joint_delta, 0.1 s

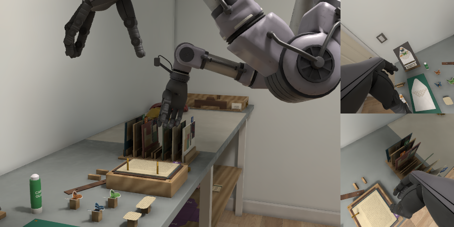R joints 2 6 105 8 -93 92, 454 -275 167, 20 63 -75, 14 -78 -61, 21, tips 15 29 125, 22 65 125, 5 64 125, -12 65 122, -32 66 109. L joints 26 16 116 -164 104 -172, 527 210 393, 0 -1 -100, -100 0 0, 96, tips 15 12 123, 26 -105 124, 5 -106 125, -16 -106 122, -40 -102 103. Torso joints 714. Base. Camera 387 899 407, 4 -98 -18, -100 -4 1

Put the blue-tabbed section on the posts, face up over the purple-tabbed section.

R449560564533551375501t500499499i500500500m500500500r500499500l500500500 L500500501499500500500 B500500500
